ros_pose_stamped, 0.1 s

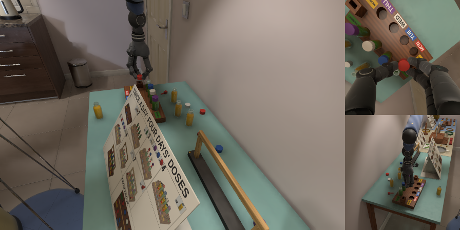R 733 63 143, -1 0 -100, -39 92 0, 18, tips 0 -20 175, 15 22 177, -15 19 177. Camera 337 -680 543, 51 59 -62, 79 -62 6
pose: {position: {x: 0.7329, y: 0.0630, z: 0.1432}, orientation: {x: 0.201, y: -0.980, z: -0.001, w: 0.002}}
gripper: {position: 0.0182}
thumb: {thumb_x: 0.0000, thumb_y: -0.0204, thumb_z: 0.1754}
index: {index_x: 0.0152, index_y: 0.0215, index_z: 0.1774}
middle: {middle_x: -0.0152, middle_y: 0.0189, middle_z: 0.1767}

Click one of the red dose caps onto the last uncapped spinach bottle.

pose: {position: {x: 0.7740, y: 0.0642, z: 0.1447}, orientation: {x: 0.200, y: -0.980, z: 0.000, w: 0.000}}
gripper: {position: 0.0032}
thumb: {thumb_x: 0.0000, thumb_y: -0.0026, thumb_z: 0.1680}
index: {index_x: 0.0152, index_y: 0.0058, index_z: 0.1721}
middle: {middle_x: -0.0152, middle_y: 0.0063, middle_z: 0.1723}
